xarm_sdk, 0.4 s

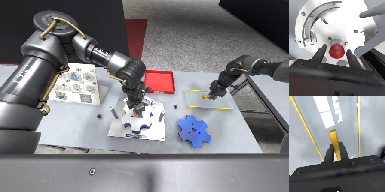R 540 -495 48, -1 0 -100, -100 8 1, 18. L 383 41 128, 0 0 -100, -88 -47 0, 64. Base. Head 0 54. Camera 124 -1 639, 58 0 -81, 0 -100 0
right.set_servo_cartesian([540.5, -494.9, 48.3, 179.6, 0.2, -94.7])
right.set_gripper_position(135)
left.set_servo_cartesian([383.2, 41.3, 128.4, -179.9, 0.0, -61.8])
left.set_gripper_position(495)
base.move(0.0, 0.0, 0.0)
head.move(-0.1, 54.3)

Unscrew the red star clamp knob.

right.set_servo_cartesian([540.9, -493.7, 24.5, 179.8, 0.2, -94.7])
right.set_gripper_position(0)
left.set_servo_cartesian([382.7, 41.9, 128.7, -179.9, 0.0, -61.8])
